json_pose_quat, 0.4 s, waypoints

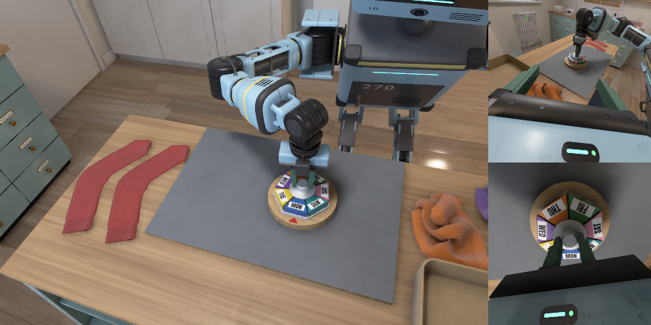R 535 -243 893, 0 0 -100, -2 100 0, 29. L 408 189 1072, 40 -88 -24, -91 -39 -12, 110. Base. Camera 1101 -201 1600, -64 -21 -74, -21 97 -9
{"right": {"position": [0.535, -0.243, 0.893], "rotation": [0.001, -0.008, 1.000, -0.002], "gripper": 0.029}, "left": {"position": [0.408, 0.189, 1.072], "rotation": [0.299, 0.635, -0.466, 0.538], "gripper": 0.110}, "base": [0.000, 0.000, 0.000]}

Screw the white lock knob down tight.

{"right": {"position": [0.535, -0.243, 0.892], "rotation": [0.001, 0.210, 0.978, -0.003], "gripper": 0.024}}
